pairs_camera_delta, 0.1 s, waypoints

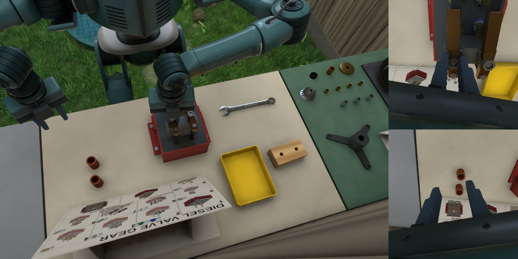R -353 -24 701, -6 43 90, 81 -50 29, 40. L -61 -34 781, -5 43 90, 99 -8 9, 16. Base. Camera 881, 5 -43 -90

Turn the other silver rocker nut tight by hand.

R: position x=+0 y=+1 z=+1 rotation rx=+0.1 ry=+0.0 rz=+0.0 | L: position x=+0 y=+2 z=+0 rotation rx=-0.8 ry=+5.9 rz=+12.3 grip=-8 | base forward=+0 left=+0 turn_left=+0.0
